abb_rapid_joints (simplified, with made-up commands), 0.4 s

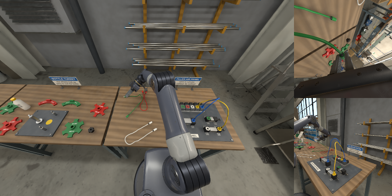R joints -20 67 46 52 92 -87, 525 354 181, -54 64 -55, -83 -29 47, 13. Torso joints 546. Base. Head 4 50. Camera 19 160 767, 64 4 -77, 7 -100 0
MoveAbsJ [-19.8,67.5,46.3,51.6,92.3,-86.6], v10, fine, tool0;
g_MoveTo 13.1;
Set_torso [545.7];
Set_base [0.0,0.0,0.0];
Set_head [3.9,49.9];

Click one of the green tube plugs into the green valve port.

MoveAbsJ [-13.2,58.7,53.9,57.8,87.6,-60.6], v300, fine, tool0;
g_MoveTo 0.4;
Set_base [0.0,-0.1,0.0];
